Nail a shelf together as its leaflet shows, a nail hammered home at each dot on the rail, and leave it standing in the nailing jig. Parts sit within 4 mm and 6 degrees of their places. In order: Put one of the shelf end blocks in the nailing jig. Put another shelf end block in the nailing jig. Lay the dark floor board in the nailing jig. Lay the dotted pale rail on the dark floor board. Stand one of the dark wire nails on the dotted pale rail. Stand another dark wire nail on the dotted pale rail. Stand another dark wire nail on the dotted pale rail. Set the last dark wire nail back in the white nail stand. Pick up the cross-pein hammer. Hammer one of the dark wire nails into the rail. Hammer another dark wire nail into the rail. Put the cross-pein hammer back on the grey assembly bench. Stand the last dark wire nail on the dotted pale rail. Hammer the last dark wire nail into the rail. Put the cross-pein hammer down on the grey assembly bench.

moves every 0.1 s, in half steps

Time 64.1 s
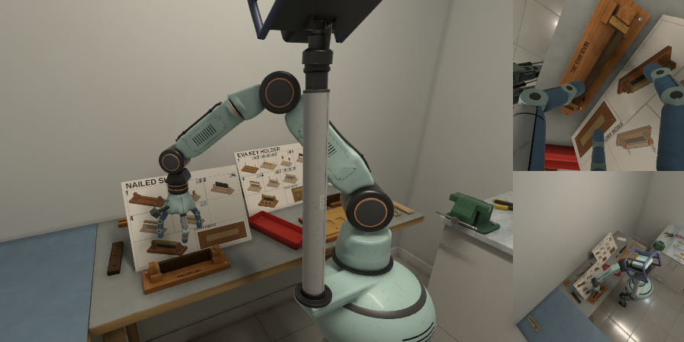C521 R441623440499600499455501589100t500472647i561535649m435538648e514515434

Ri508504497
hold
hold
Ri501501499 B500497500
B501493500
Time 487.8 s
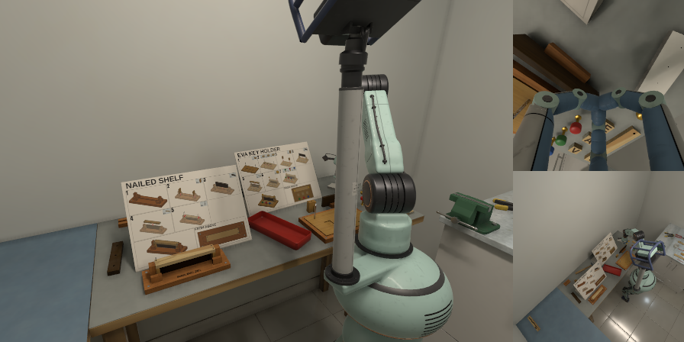C521 R607633569500600500579500562000t500495631i506503631m494503632e598518501

hold
hold
B500501500
B500505500
B500511500
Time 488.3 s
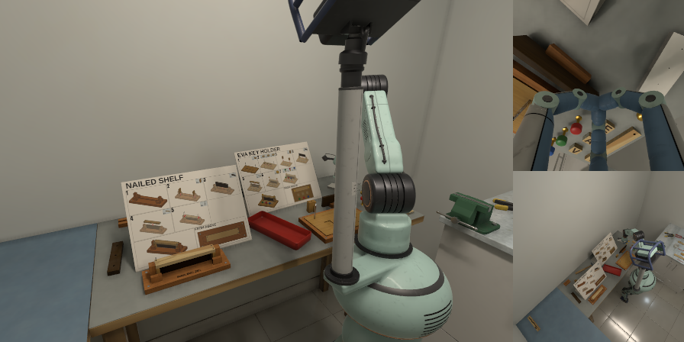C521 R606634569500600500579500562000t500495631i506503631m494503632e597518501

B500517501
B500522501
B500526501
B499530501
Rt500511490i486494490m517490484 B499533501
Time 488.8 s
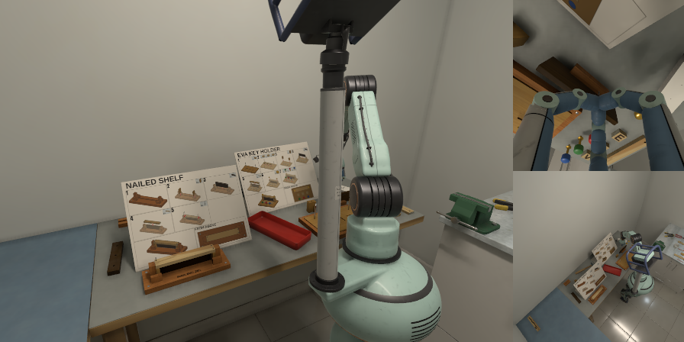C521 R593633563500600500578500562000t500495631i506503631m494503632e586518495

B500535501
B500535501
Rm517490483 B500535501
B500534501
B500532501
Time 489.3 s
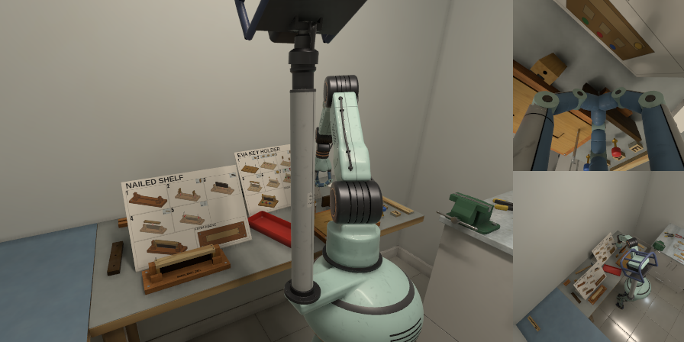C521 R575633554500600500578500563000t500495632i506503632m494503632e568518487

B499528501
Ri487494491 B499525501
B500521501
B500516501
B500510501
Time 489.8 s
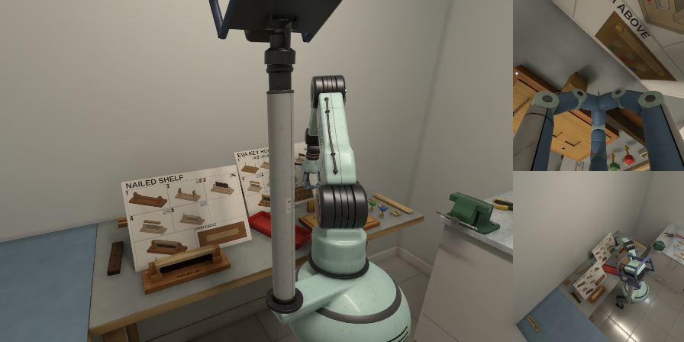C521 R564633549500600500578500563000t500495632i506503632m494503632e557518481

hold
Rm517490482
hold
hold
hold
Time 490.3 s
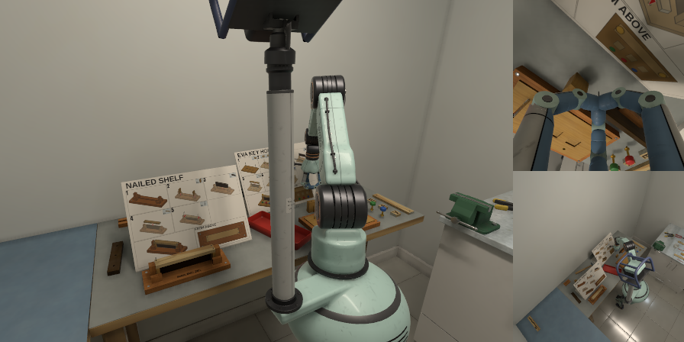C521 R564633549500600500578500563000t500495632i506503632m494503632e556518480

Ri487495491
hold
hold
R481488483500482500500
R461474465500464500500i487495492
R445464450500450500500
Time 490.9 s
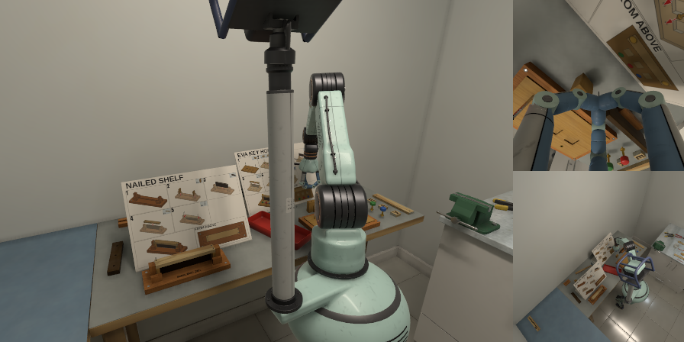C521 R560631545500600500569500573000t500495632i506503632m494503632e554515477

R436460442500442500500
R430460439500438500500m517490481
R432460440499438502500
R434462441499438502500
R432464440499438502500
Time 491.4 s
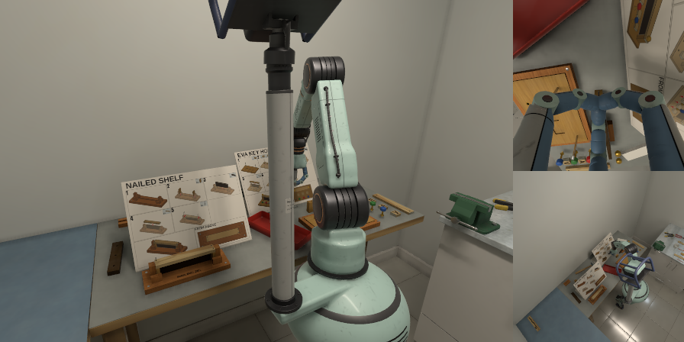C521 R541620529500600501518499598000t500495632i506503632m494503632e547504460

R432468440497438501500
R432470440498436499500
R432472440500436500500
R434474441499440502500
R432476440497438501500
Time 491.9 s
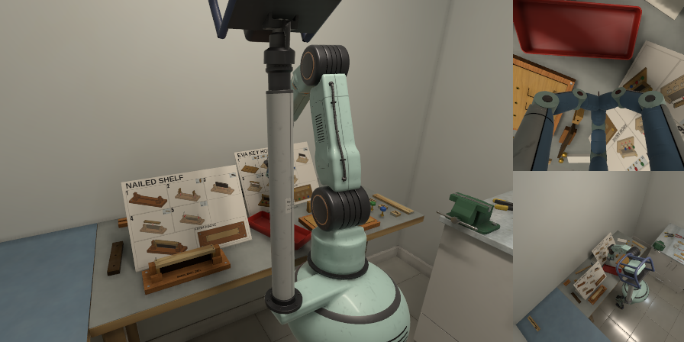C521 R523612513500600501459499591000t500495632i506503632m494503632e544498445

R434480441497438501500
R434482441497440501500
R432484440499438502500i488496493m518490481
R432486440499438502500
R434488441497438501500
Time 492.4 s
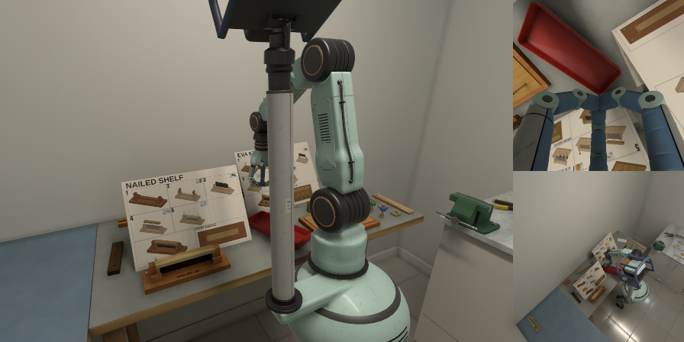C521 R504607496500600500415500552000t500495632i506503632m494503632e543495436

R434492441497438501500
R432494440499438502500
R430494439499438502500
R434496441497440501500
R433500443497438501500
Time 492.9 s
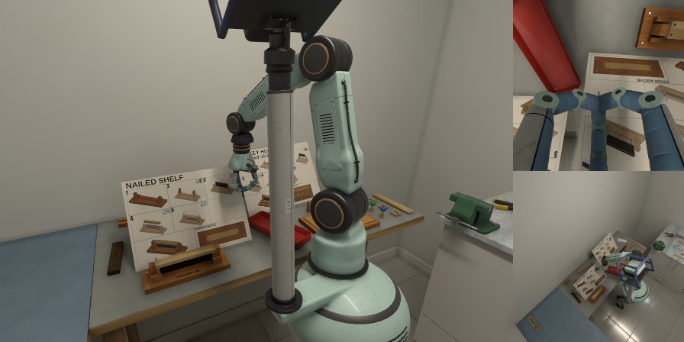C521 R486605479501600499400501496000t500495632i506503632m494503632e541495433

R431504442499438502500
R432506440499438502500
R434506441497438501500
R434508441497438501500i488496494m518490480
R432512440499438502500
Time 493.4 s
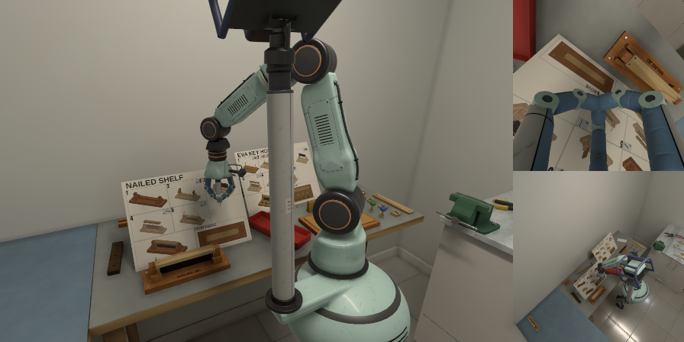C521 R467606463501600499420501440000t500495632i506503632m494503632e533497433

R432514440499438502500
R432516440498438499500
R432520440498438499500
R434522441499440502500
R432522440499438502500
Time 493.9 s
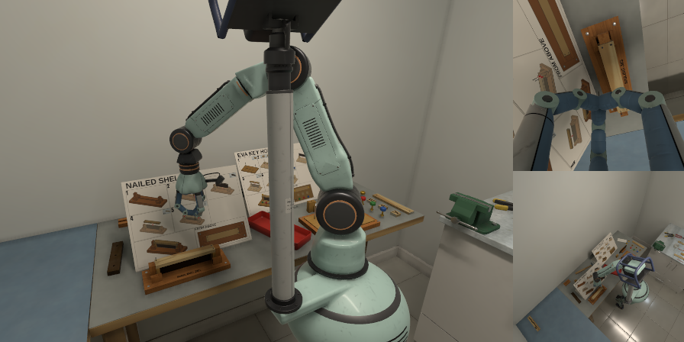C521 R448611447502600500468501405000t500495632i506503632m494503632e518502432

R434524441499438502500
R432528440499438502500
R432530440499438502500
R434534441499438502500t500512489i489497495m518489479
R439538445499442502500
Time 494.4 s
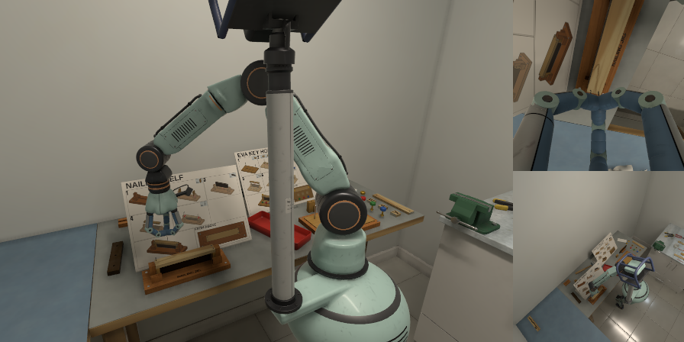C521 R430619430502600501526500404000t500495632i506503632m494503632e502510427

R458542462499462502500
R481540483499482502500
R495524496
R500506500
hold
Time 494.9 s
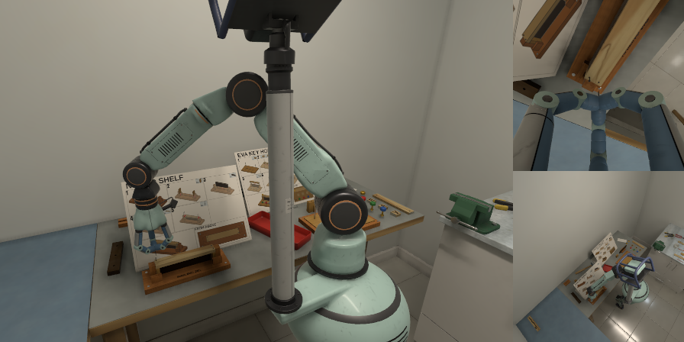C521 R424627425501600501544500410000t500495632i506503632m494503632e494515425

hold
R498504499
R499506497
R499506497
R500512500
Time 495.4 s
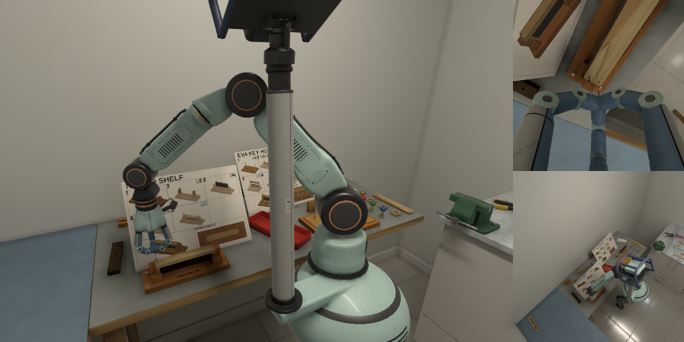C521 R423628425501600501544500410000t500495632i506503632m494503632e494516424

R500556500
R500594500
R500568500
R504526500499500497500t500509493i486492488m515492488
R502508501m515492488
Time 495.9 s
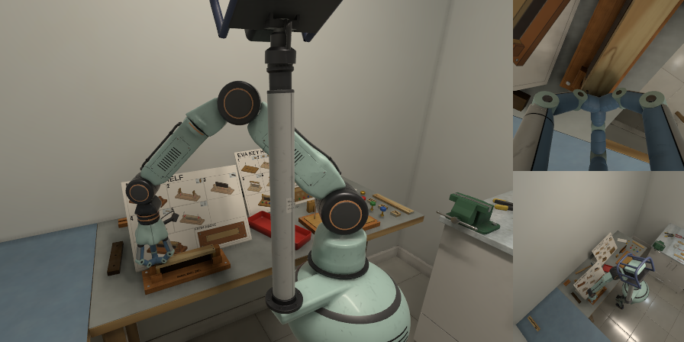C521 R423638425501600501544500410000t500496630i506504630m494503630e489520425

R502504501t500510493i485491488m516491487
hold
hold
R502500501i485491487
R502496501
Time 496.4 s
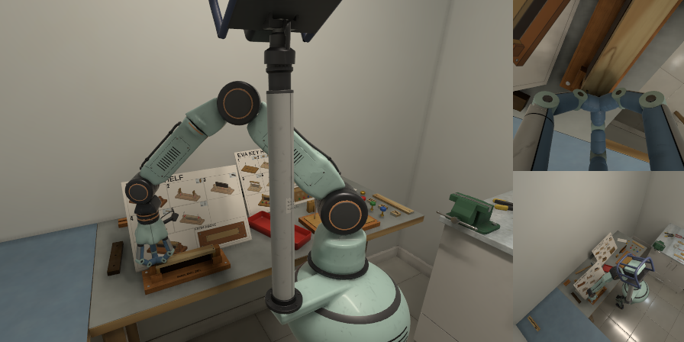C521 R423638425502600500544500410000t500496630i506504630m494503630e489520425

R502494501
R502492501
hold
hold
hold
R500502500
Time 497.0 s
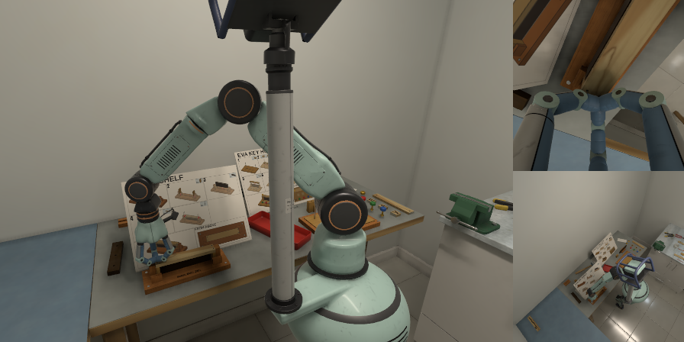C521 R423637425502600500544500410000t500496630i506504631m494503631e490519425

R500506500
R500510500
R500510500
hold
hold
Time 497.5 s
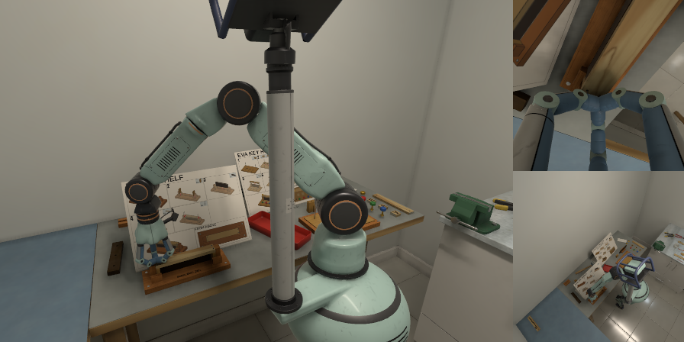C521 R423638425502600500544500410000t500496630i506504631m494503631e489520425

R503504499t500505497i492495494m509495494
R503502499t500501500i499500500m501500500
R502498501t500498500i502501500m498501500
R500496500t500495500i503502500m497502500
R500492500t500490501i506503501m493505501
R500488500t500489502i505503501
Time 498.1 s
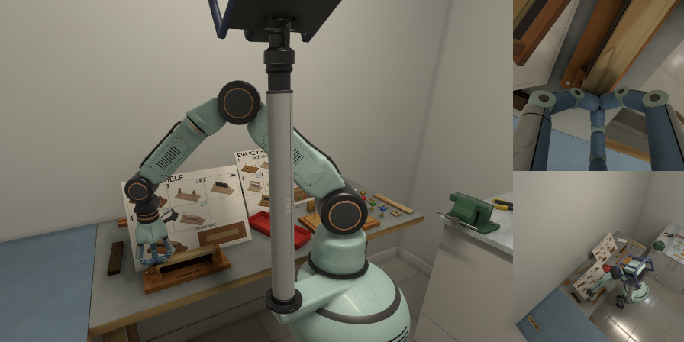C521 R423637425502600501544500410004t500491631i509505631m490505631e490520425

R500488500t500493501m496503501
R500488500t500498501i502501501
hold
hold
hold
hold
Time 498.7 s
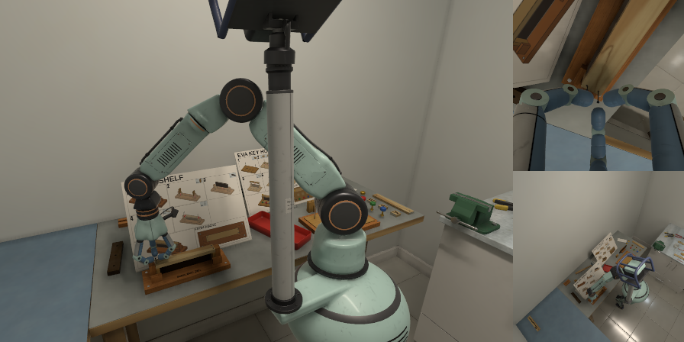C521 R423635425502600501544500410014t500484633i513507632m487507632e491519425

R500478500
R503454499
R504438500
R509432500499500502500
R511440500
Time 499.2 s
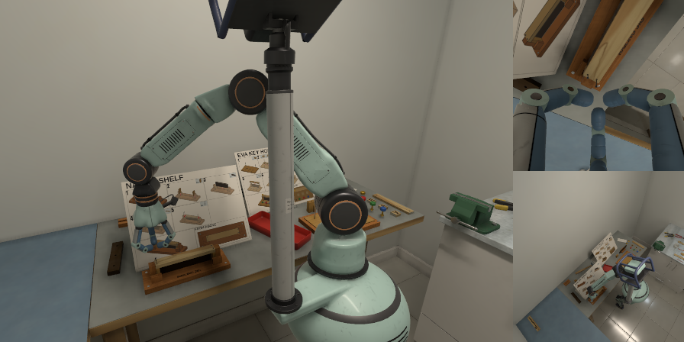C521 R425622424501600500544500410014t500484633i513507632m487507632e497513425

R508454501499500502500
R504474500
hold
R500500500
hold
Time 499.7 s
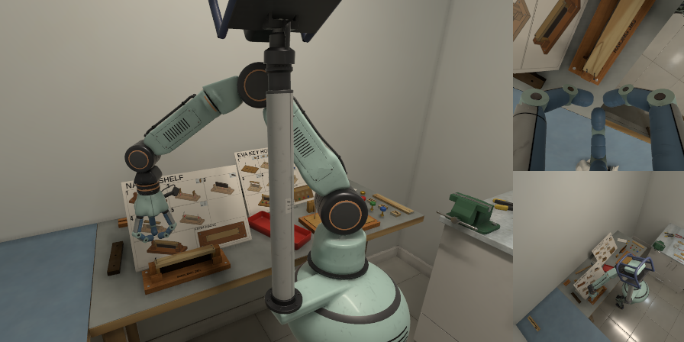C521 R426616425500600500544500410014t500484633i513507632m487507632e501510424

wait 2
Rt500497503i503502503m498502503
Rt500483512i515509512m486509512
Rt500463516i535520517m465520517
Rt500447511i545526512m455526512
Rt500453502i539523502m460523503
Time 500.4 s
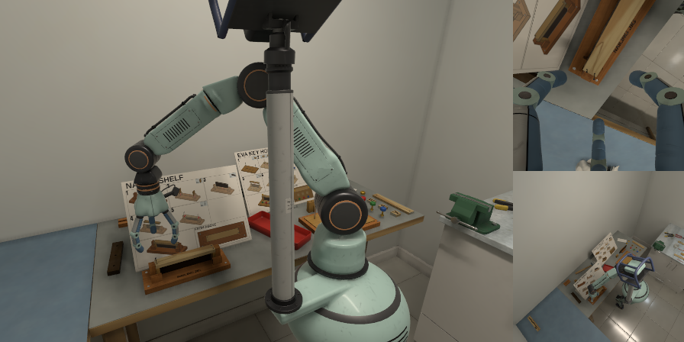C521 R426616425500600500544500410105t500438650i552530651m448530650e501510425

Rt500471497i526515496m473515497
hold
hold
hold
B500499500
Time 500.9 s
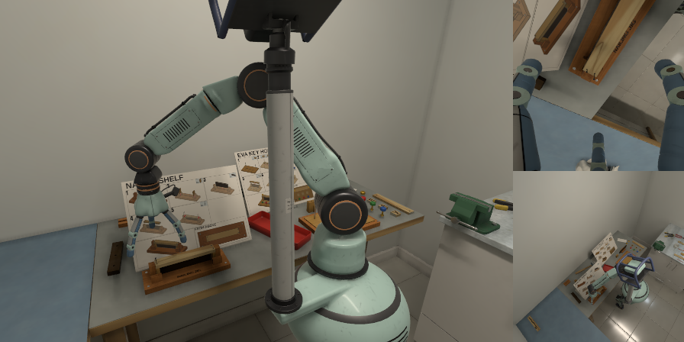C521 R426616425500600500544500410142t500418647i570541646m429541647e501510425

B500495500
B500490500
B500484499
B501479499
B501474499
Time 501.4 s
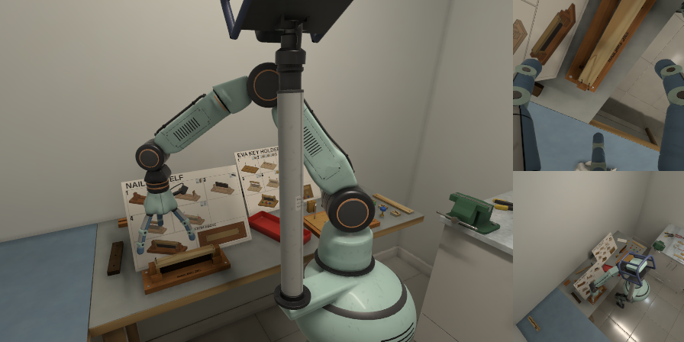C521 R433616428500600500544500410142t500418647i570541646m429541647e507510428

B501471499
B501469499
B501467499
B500464499
B500464499
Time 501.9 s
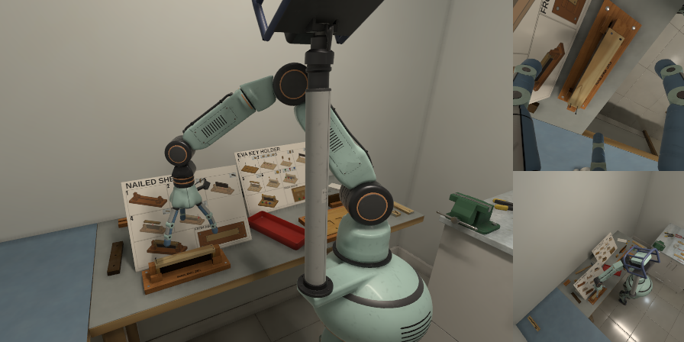C521 R449616438500600500543500410142t500418647i570541646m429541647e522510436

B501465499
B501466499
Ri501500500 B501468499
B501469499
B501473499
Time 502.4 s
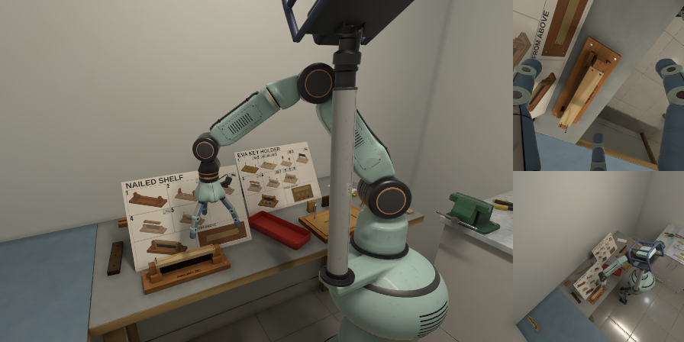C521 R465616446500600500543500410142t500418647i571541646m429541647e539510445

B500477499
B500482499
B500487500
B500492500
hold
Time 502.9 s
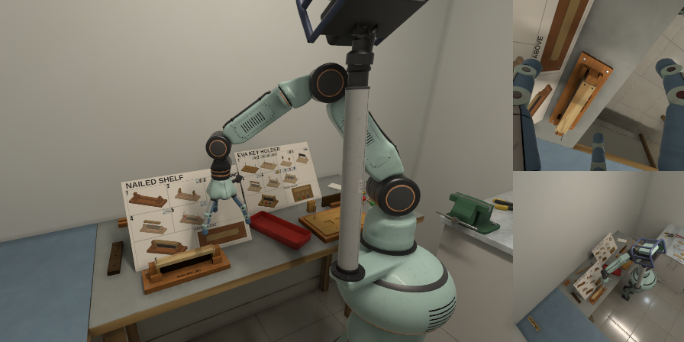C521 R472616450500600500543500410142t500418647i571541646m429541647e547510449

hold
R499498502t500501500i498499500m501500499
R505478519t500512500i489494500m510494499
R510456539500498500500t500512500i489494500
R512438555500496500500t500510500i490494500m510495500
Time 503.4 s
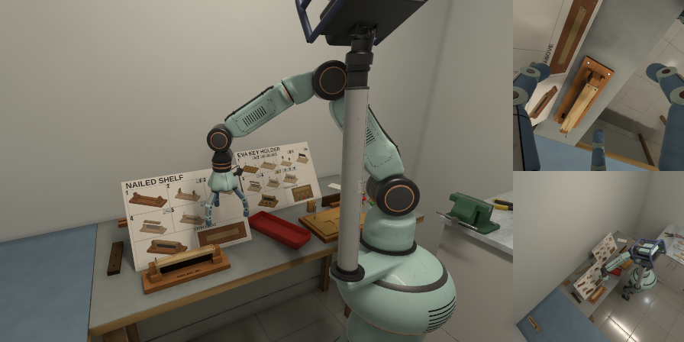C521 R473610455500600500544500410125t500430647i561535647m439535647e550508450

R511428567500496500500t500506500i490494500m510494500
R507422572500496500500t500505500i490494500m511494500
R502424572500496500500t500505500i490494500m510494500
R495424574500496500500t500506500i490494500m510494500
R488426575501496498500t500508500i490494500m511494500
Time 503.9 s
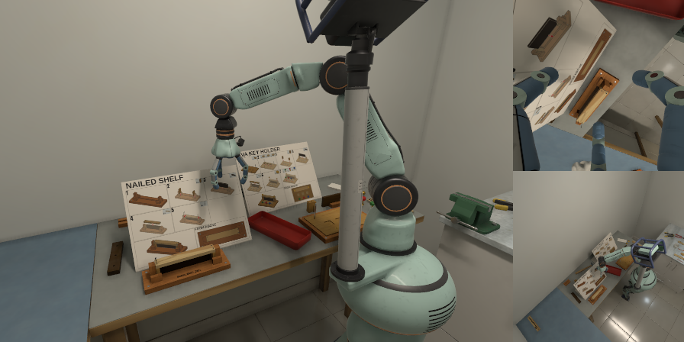C521 R474588475500600499547500412095t500439647i546526647m454527647e556505456

R480432578501496498500t500508500i490494500m510494500
R475442581502496501500t500509500i490494500m510494500
R472452588502496501500t500509500i489494500m510494500
R471464594500494500500t500509500i495498500m504498500
R471486601t500511500i495498500m505498500
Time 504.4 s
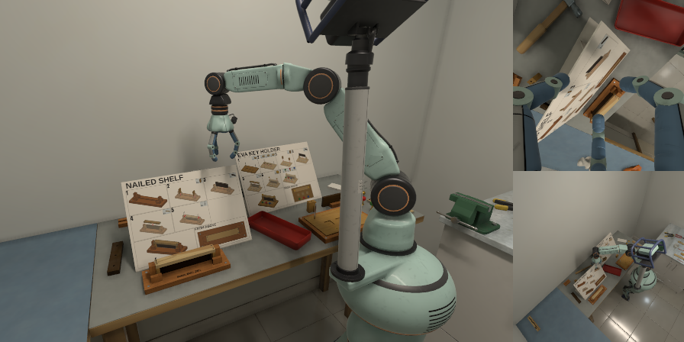C521 R467575499500600499551499414067t500453647i533519647m466519647e548513465

R473508599502496501500t500512500m503498500
R477530597502496501500t500503499i494497499m505497499
R478546593502496501500t500513496i482489493m519489493
R480562583502496501500t500505499i495497499m505497499
R482572573502496501500t500513497i490494496m511494496
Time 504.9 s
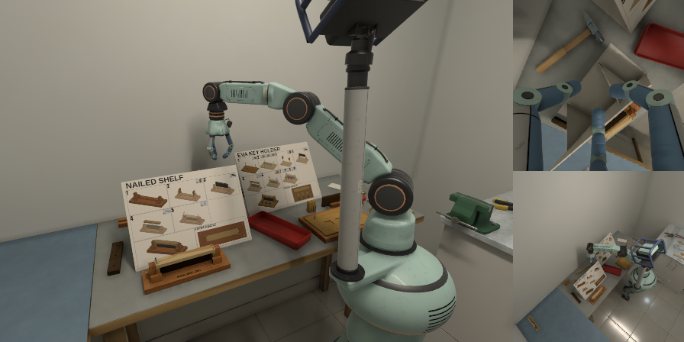C521 R461586524500600500554500416038t500468645i521512644m479512644e536530479

R482584559502496501500t500498502i510506503m490505503
R479592545500496500500t500496502m491505503
R477596529500496500500
R476602516502496501500i504502501
R474602504502496501500
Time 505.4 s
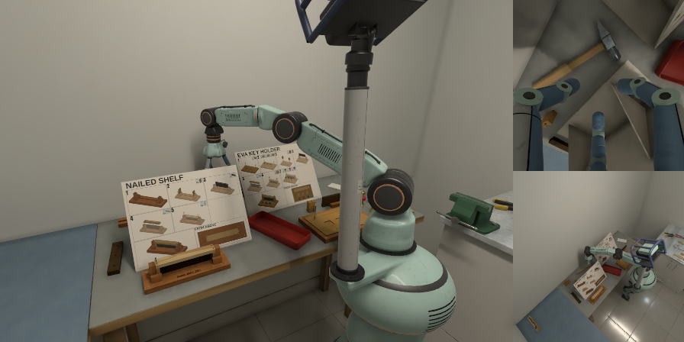C521 R456612533500600500558500418053t500465647i530517646m470517647e529548487

R477602497502496501500
R490594498
R507582503500498500500
R523564512
R532550518
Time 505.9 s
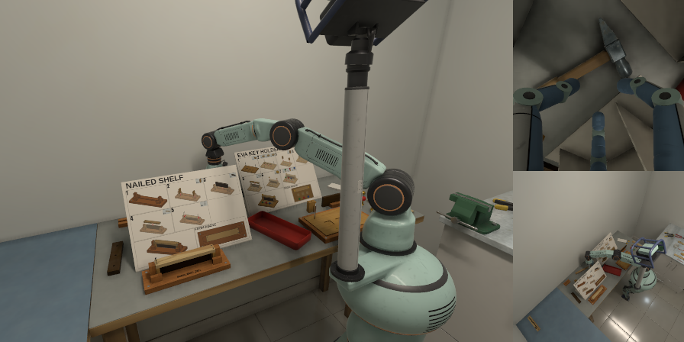C521 R457635535501600500560499420053t500465647i530517646m470517647e527554488

R530532517
R523524512
R510512506
R504502502
hold
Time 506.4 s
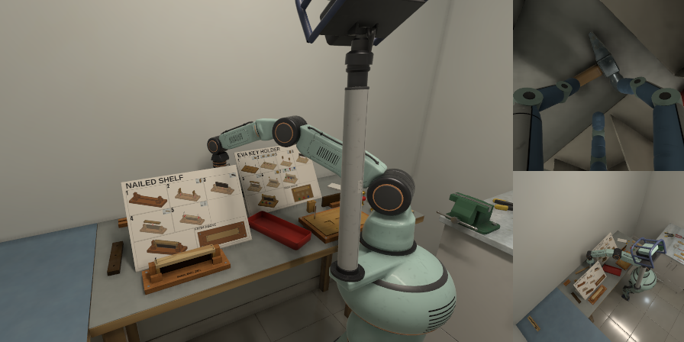C521 R461639537501600500559500420053t500465647i530517646m470517647e529552490

hold
R506514507
R513528514
R518538519
R517540516502500501500
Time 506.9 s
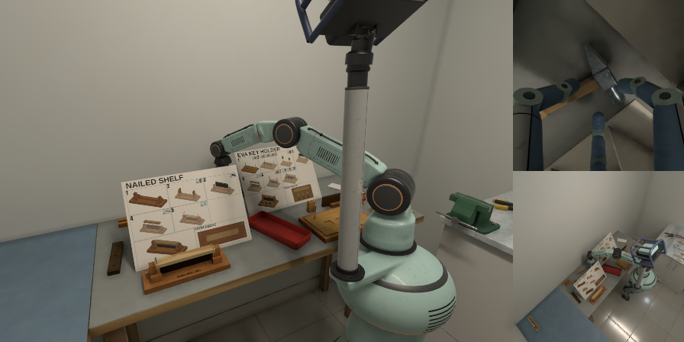C521 R464645540500600500559500420053t500465647i530517646m470517647e530553492

R511538511
R505532504
R502528501
R500526500
R500516500
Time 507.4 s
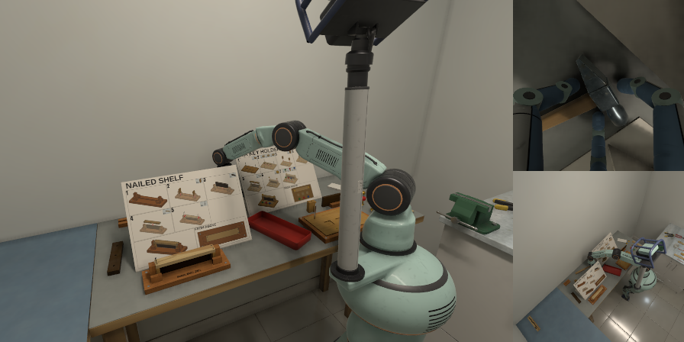C521 R465653541500600501560500420053t500465647i530517646m470517647e530557493

hold
hold
R500500500
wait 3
R502502501
hold
R500500500
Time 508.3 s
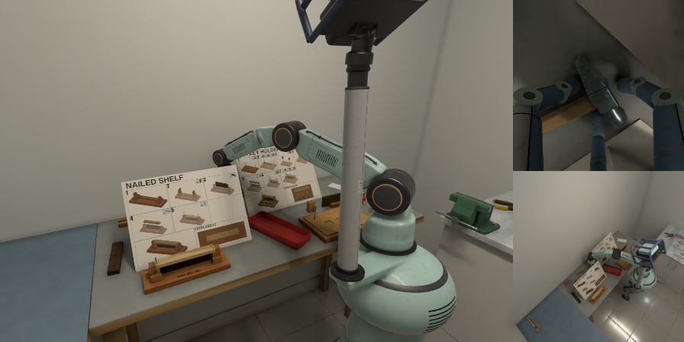C521 R465654541500600501560500420053t500465647i530517646m470517647e529557494

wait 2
Rt500505500i496498500m504498500
hold
Rt500506500i496498500m504498500
Rt500505500i496498500m504498500
Rt500505500i496498500m504498500
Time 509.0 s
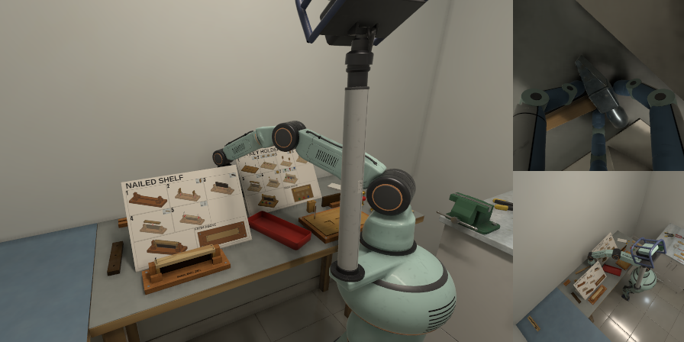C521 R465654541500600501560500420041t500473647i525515646m475515647e529557494

Rt500505500i496497500m504497500
Rt500505500i501500500m504497500
Rt500505500i501500500m504497500
Rt500503500m505498500
Rt500500499m505498500
